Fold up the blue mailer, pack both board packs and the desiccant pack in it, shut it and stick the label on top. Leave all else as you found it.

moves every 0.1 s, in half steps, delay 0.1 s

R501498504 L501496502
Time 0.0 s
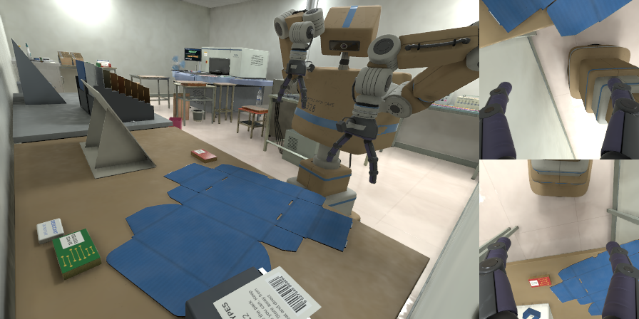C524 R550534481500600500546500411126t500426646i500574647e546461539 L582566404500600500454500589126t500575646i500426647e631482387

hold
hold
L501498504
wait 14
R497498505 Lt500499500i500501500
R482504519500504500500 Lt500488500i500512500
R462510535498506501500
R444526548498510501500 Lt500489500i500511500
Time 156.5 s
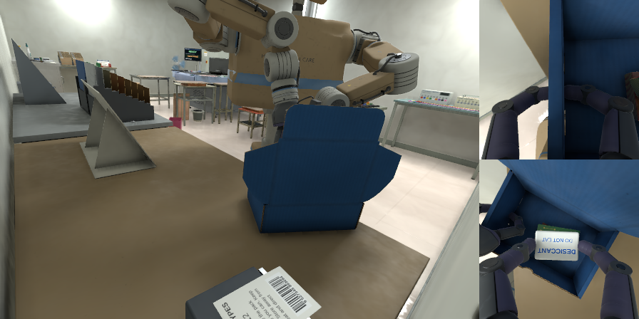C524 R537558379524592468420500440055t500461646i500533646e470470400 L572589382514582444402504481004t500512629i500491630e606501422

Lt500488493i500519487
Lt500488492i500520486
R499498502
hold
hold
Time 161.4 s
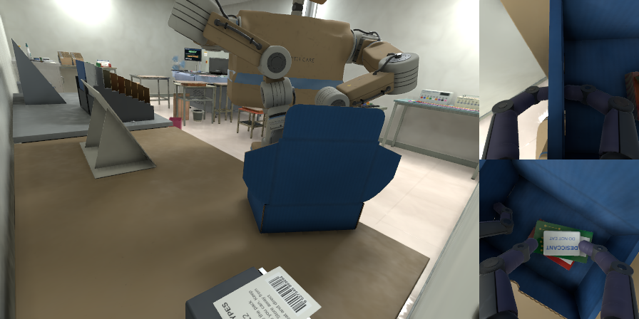C524 R536570378526591468422500437056t500462646i500535646e471480399 L572589382514582444402504481004t500512629i500491630e606501422

R502426499512538484500i500505500 Lt500489494i500518488
R501428498517552479500 Lt500490494i500516489
R501430498519556477500 Lt500491495i500514491
R501428498521556476500 Lt500490494i500516489
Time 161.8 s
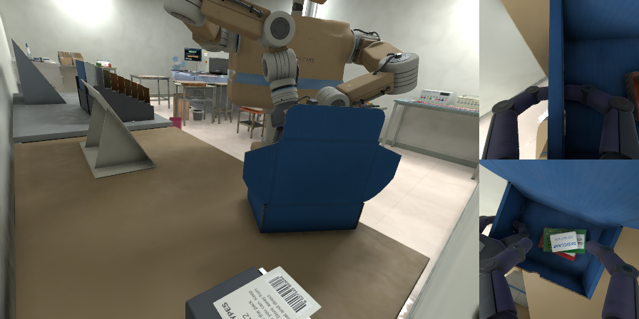C524 R536555377527591469411511456073t500455646i500544646e468472400 L572589382514582444402504481004t500512629i500491630e606501422

R501428496523556476500 Lt500489493i500518487
R501430496523554476500 Lt500488492i500520486
R501430496523554476500
R503430495523554476500
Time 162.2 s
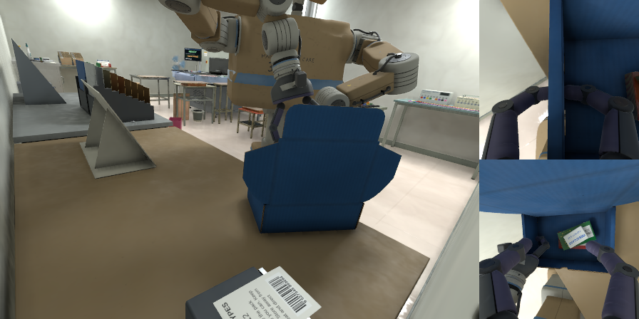C524 R536540376531591472405532497073t500455646i500545646e463466402 L572589382514582444402504481004t500512629i500491630e606501422

R502432493523554476500
R503434489524554475500 Lt500489494i500517489
R502436483524554475500 Lt500488493i500519487
R500438477524552475500e493470512 Lt500488492i500520486
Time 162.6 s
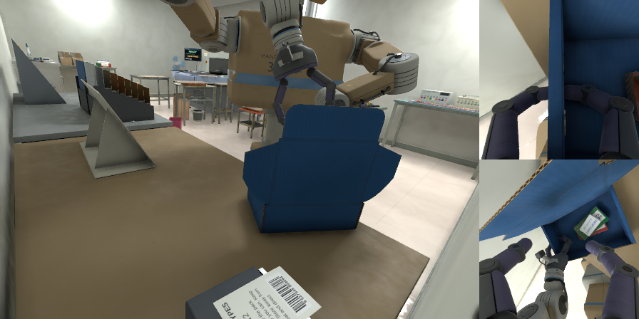C524 R537526374537589474420545540073t500455646i500545646e460462404 L572589382514582444402504481004t500512629i500491630e606501422

R501440471524552475500e495466514
R501450465525552477500
R502460454527554476500
R503480450527550478500
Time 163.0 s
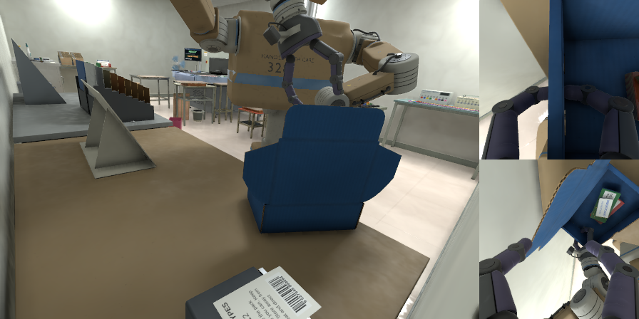C524 R537514368543587475450545574073t500455646i500545646e458457406 L572589382514582444402504481004t500512629i500491630e606501422

R505500449524546481500
R506506461517534487500
R504504484507516494500
hold
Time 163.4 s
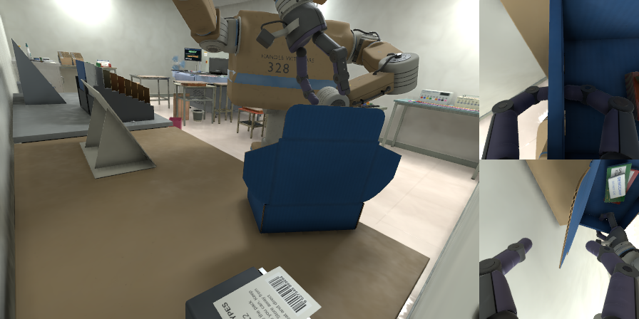C524 R538513357546586477483534593073t500455646i500545646e462459404 L572589382514582444402504481004t500512629i500491630e606501422

hold
hold
R501498502500500500500 Lt500489494i500518488
R501500504t500505500i500495500 Lt500488492i500520486
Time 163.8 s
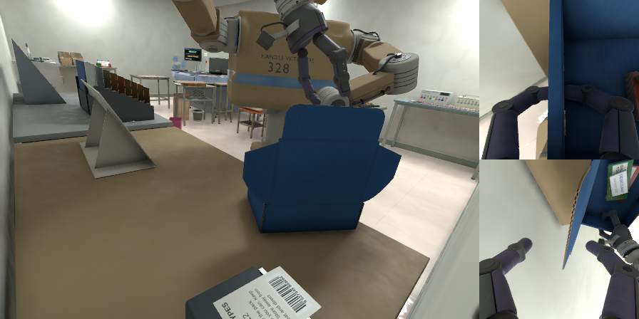C524 R538513357546585476485534593073t500455646i500545646e462459404 L572589382514582444402504481004t500512629i500491630e606501422

R501506512494500500500
R503510520491500498500t500505500i500495500
R502516516494500500500t500505500i500495500
R502518508t500505500i500495500
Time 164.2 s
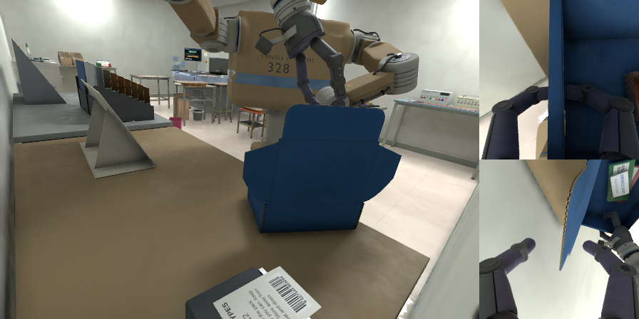C524 R538515358547584474485537592065t500459646i500541646e460461404 L572589382514582444402504481004t500512629i500491630e606501422

R503520503t500505500i500495500
R501520504t500505500i500495500
R501516502t500505500i500495500
R501510502t500505500i500495500
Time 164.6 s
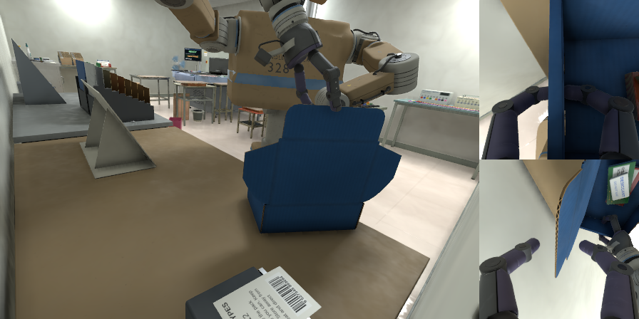C524 R538520359547584473485538592052t500466646i500535647e459464404 L572589382514582444402504481004t500512629i500491630e606501422

R501506502t500505500i500495500
R501504504t500505500i500495500
R501502504t500505500i500495500
Rt500505500i500495500
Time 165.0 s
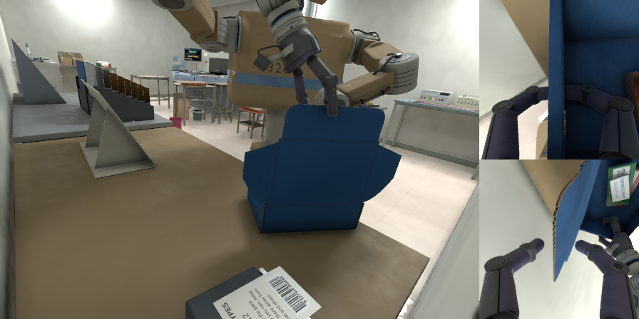C524 R538522359547584473485538591040t500472646i500529647e458465403 L572589382514582444402504481004t500512629i500491630e606501422

Rt500505500i500495500
Rt500505500i500495500
Rt500504500i500495500
Rt500504500i500495500
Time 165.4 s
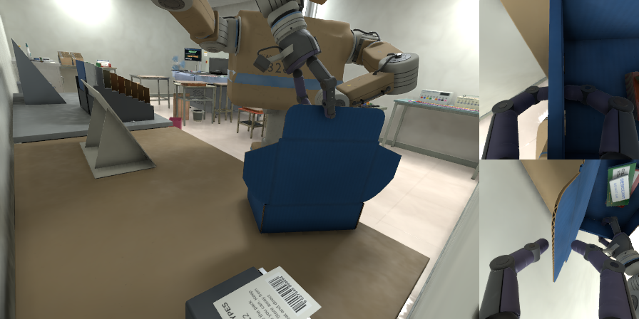C524 R538522359547584473485538592028t500478646i500523647e458465403 L572589382514582444402504481004t500512629i500491630e606501422

Rt500504500i500495500
Rt500504500i500495500
Rt500504500i500495500
Rt500504500i500495500
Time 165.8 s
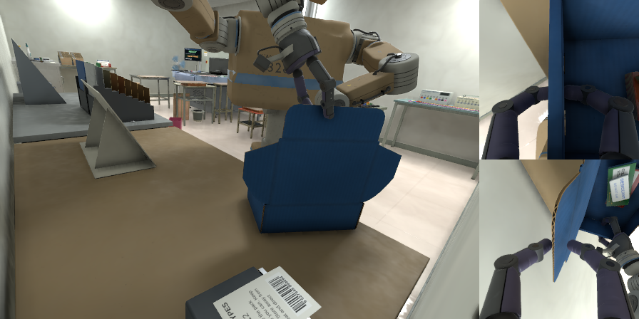C524 R538522359547584473485538591019t500483646i500519647e458465403 L572589382514582444402504481004t500512629i500491630e606501422

Rt500504500i500495500
Rt500504500i500495500
Rt500504500i500495500
Rt500504500i500495500
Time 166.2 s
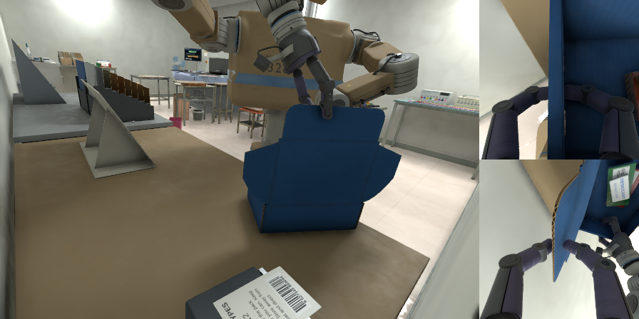C524 R538522359547584473485538591008t500488646i500512647e458465403 L572589382514582444402504481004t500512629i500491630e606501422

Rt500504500i500495500
Rt500505500i500495500
Rt500505498i500492496
Rt500513493i500479489
Rt500520488i500469480
R502498501t500521487i500469479
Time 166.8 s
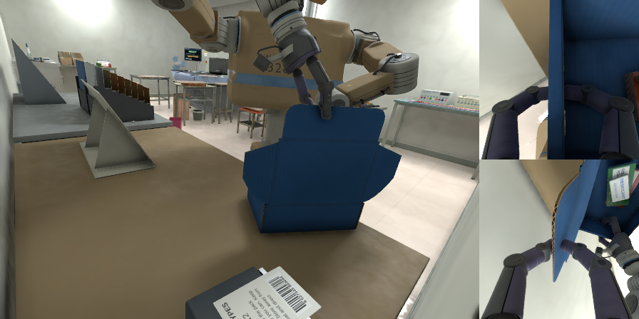C524 R538522359547584473485537592000t500492646i500508646e458465403 L572589382514582444402504481004t500512629i500491630e606501422

R503496503t500522487i500468479
Rt500521488i500468480
hold
hold
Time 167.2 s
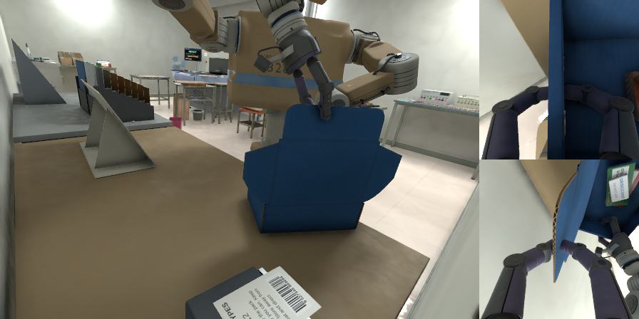C524 R538522359547584473485537592000t500493645i500507646e459465403 L572589382514582444402504481004t500512629i500491630e606501422

R502498508479500497500
R501502512459500494500
R500504516452500492500
R502506514452498492500
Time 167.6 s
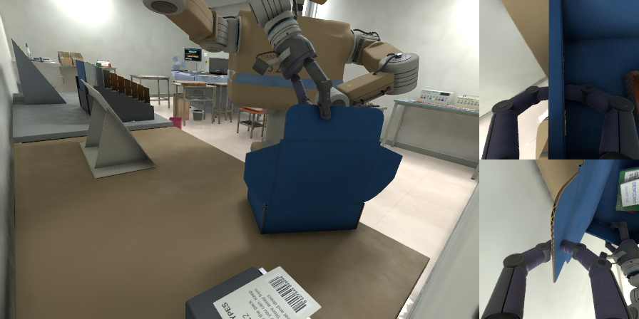C524 R538522360549577459487554583000t500492646i500507646e454467404 L572589382514582444402504481004t500512629i500491630e606501422

R503510510455498493500
R502514508461500494500
R502518514477500498500
R500524523490500501500
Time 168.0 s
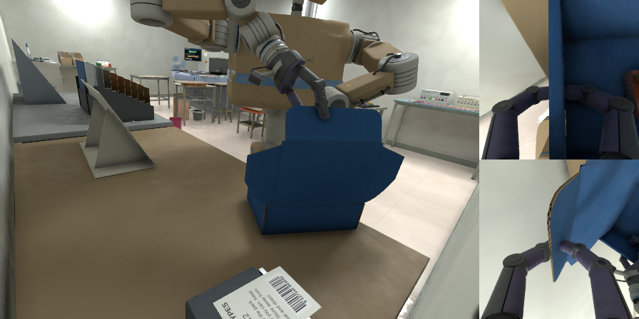C524 R538523361553561441490574567000t500491646i500507646e447475405 L572589382514582444402504481004t500512629i500491630e606501422

R498532525t500523486i500470481e496516501
R498538525i500472482
R500538523
R500536523
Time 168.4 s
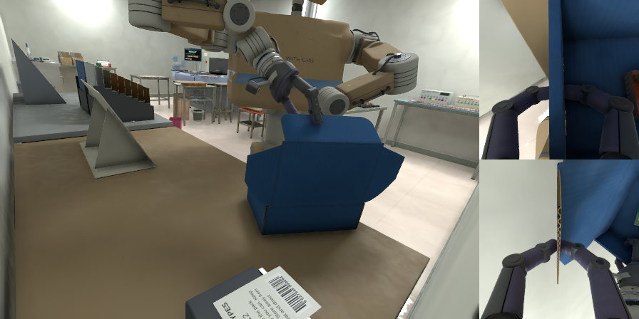C524 R537528366553557438491577563000t500492645i500505645e445478405 L572589382514582444402504481004t500512629i500491630e606501422

R500530523
R499524521t500520489i500470481
R500518515
Ri500468479
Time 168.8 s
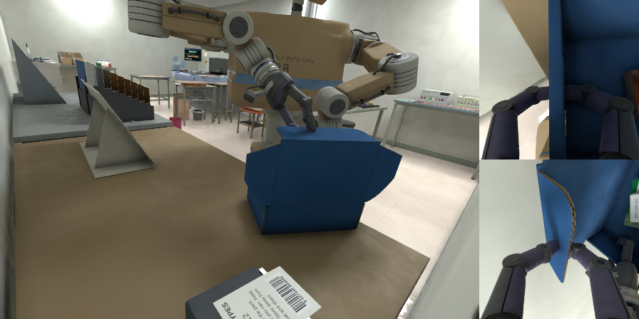C524 R537533370553557437490578562000t500494644i500507647e445481405 L572589382514582444402504481004t500512629i500491630e606501422

hold
R503508503
hold
R503506503t500515493i500475485
R502502508507500502500t500505498i500491496
R500500515511500501500t500499500i500501500
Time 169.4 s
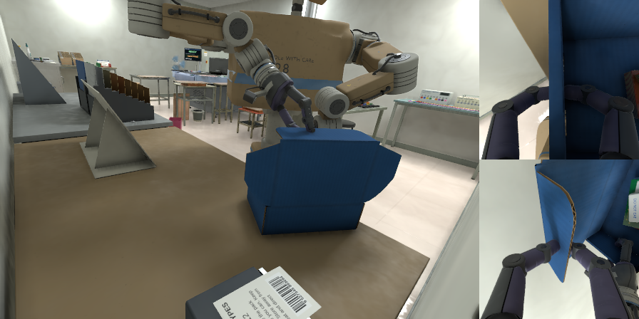C524 R537533370553557437490578562000t500494644i500508647e445482406 L572589382514582444402504481004t500512629i500491630e606501422

R500506516509500502500t500497500i500503500
R500514515t500495500i500505499
R499524513t500484501i500516499
R500528508t500482501i500514499
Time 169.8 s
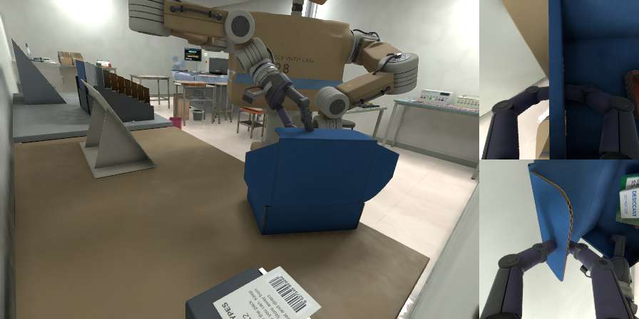C524 R536534373553559439490575565007t500488644i500512647e445481405 L572589382514582444402504481004t500512629i500491630e606501422

R501532504t500483501i500510500
R501534498t500490500i500503500
R502534493t500496500
R503530489
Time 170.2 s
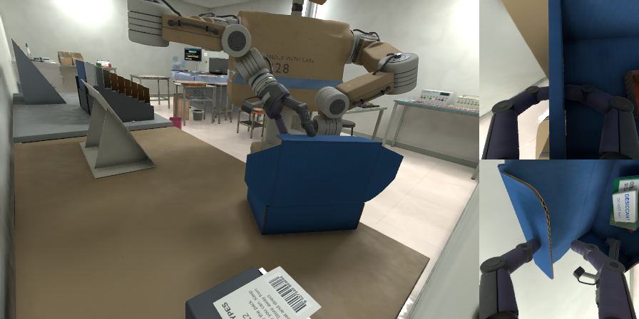C524 R536540373553559440490575565041t500466645i500523646e444486406 L572589382514582444402504481004t500512629i500491630e606501422

R503526489t500504501
R504518491t500507501
R502504501t500510500
R500490516t500511499
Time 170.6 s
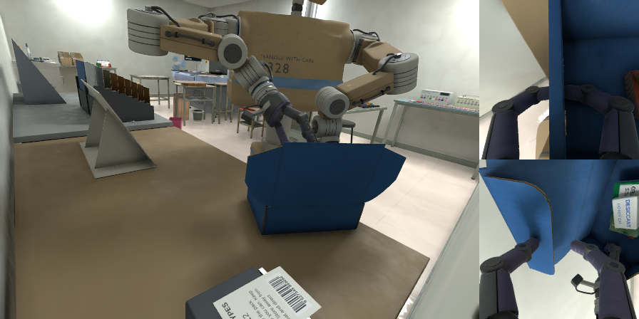C524 R536544371553559439490575565042t500464647i500523646e443491406 L572589382514582444402504481004t500512629i500491630e606501422

R499470527t500511499
R498454532t500510499
R499442527e518432491
R501438518
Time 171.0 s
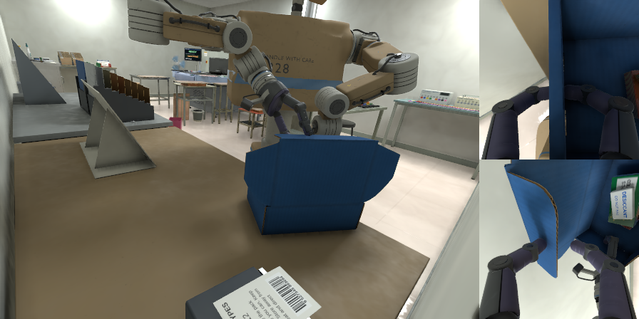C524 R536538376553559439490575565032t500475646i500523646e445485406 L572589382514582444402504481004t500512629i500491630e606501422

R501442518
R499454521t500497500
R500470515t500498500
hold
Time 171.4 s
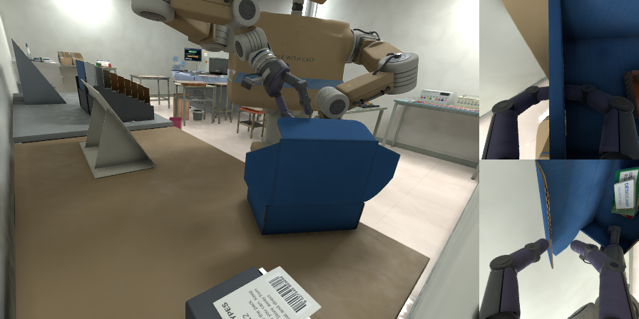C524 R535526380553560440490575566029t500477646i500523646e448472405 L572589382514582444402504481004t500512629i500491630e606501422

hold
hold
R493496506502500499500t500502500i500497500 L501496502t500493496i500511494
R486494510505502497500t500507498i500489497 Lt500500499i500501500
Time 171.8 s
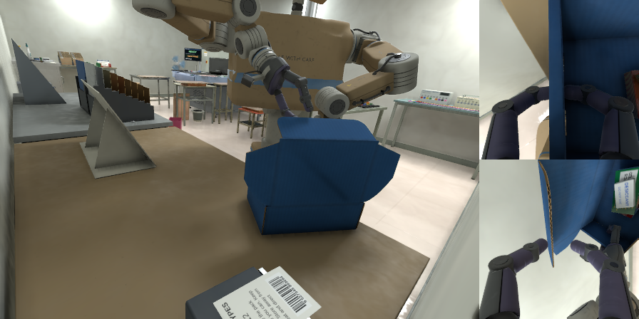C524 R535526380553560440490575566030t500477646i500523646e448470405 L572589382514582444402504481004t500512629i500491630e606501422

R480492511507504496500t500503499i500496499 L501494502t500502500i500498500
R476492510509504496500t500509498i500487496 L501490502t500505500i500496500
R472492505511504495500t500497502i500504502 L501486502t500510500i500489499
R469494502511504495500i500505502 L501480504t500511501i500488500
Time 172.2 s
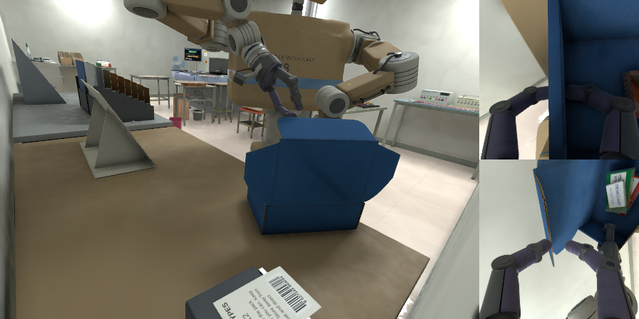C524 R530525381553562442494571571013t500484644i500514644e443470408 L572588382514582444402504481011t500516629i500488630e606501422

R467494498514504496500 L502470508t500505501i500491501
R464494495515504496500t500498500 L501460512i500497501e498468492
R462494487517504495500 L500450516t500498500e486452493
R462494481517506495500 L499442519e481432492
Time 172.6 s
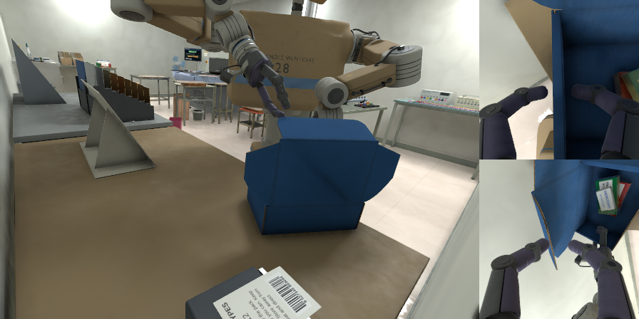C524 R523525380553566447498564577025t500478646i500520646e433472413 L571582383514582444402504481028t500523630i500479631e606497421

R461496477520506497500 L497434521e478420495
R462498475522504496500 L501432520501496502500e483422498
R466498472522504496500 L510440516499480521500e506422500
R467502469522506496500 L519448510500462539500e532422502
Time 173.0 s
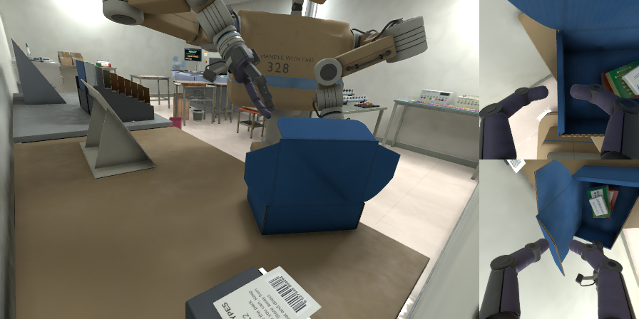C524 R513525374554572457503550586025t500478646i500520646e425473419 L571568388513582444402501479026t500522630i500479631e603481420

R469504469522506496500 L529454501502454549500e561434503
R469510469522506496500 L536460497505452552500
R469512469522506498500 L537464492508454554500
R471516468522506498500 L541466489508456554500e634508515
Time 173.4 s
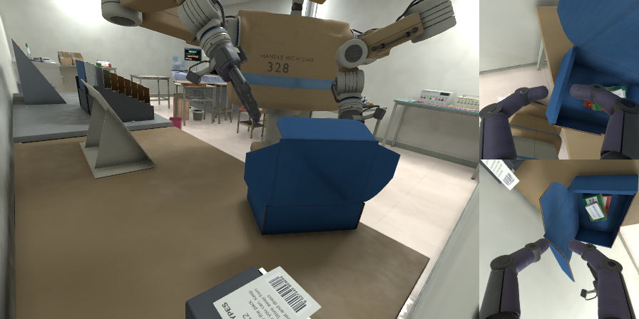C524 R506527367554577467508535593026t500478646i500520646e424474421 L577559388501585447420469449026t500522630i500479631e615468421

R473518468524506496500 L543468489512456555500
R474520470524506496500 L544472486516458554500
R476522471522506498500 L544474485519458551500
R476524471520508499500 L544474485523458550500
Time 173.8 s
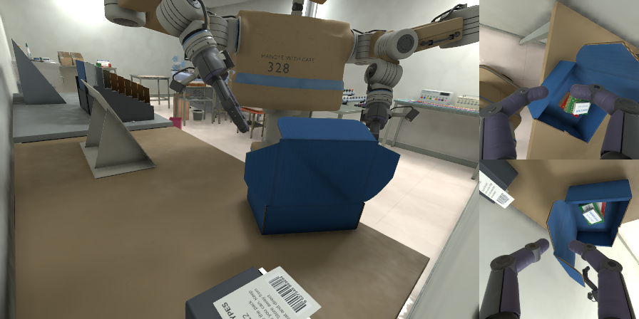C524 R501531360555581479512518598026t500478646i500520646e426475418 L585553385484586452457450425026t500522630i500479631e642470426

R480526472518508499500 L542472481527456549500
R485526475516506500500 L539472475529456546500
R491526480514506498500 L533474467532456543500
R495524483512508499500 L527478460535454540500
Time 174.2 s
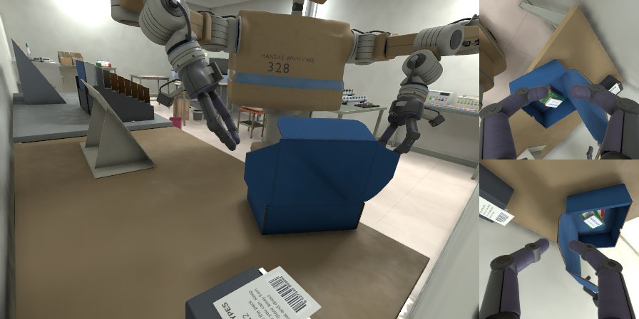C524 R497537354555583488516504599026t500478646i500520646e433475413 L593548380467586461501459409026t500522630i500479631e659474436

R501522487510508499500 L518484456536454536500
R508520492511506501500 L509492454538452534500
R514516498508504500500 L490504463537452532500
R517514504506504500500 L475514474536454528500
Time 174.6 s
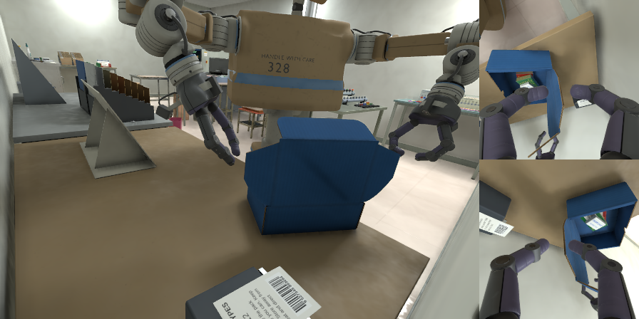C524 R498543351554584492521496598026t500478646i500520646e438477409 L596545370456585470541490409026t500522630i500479631e659477436

R527514508 L461520485521470515500
R535516507500502500500 L459520492
R533514508 L467516498500498500500
R525510508 L477510500
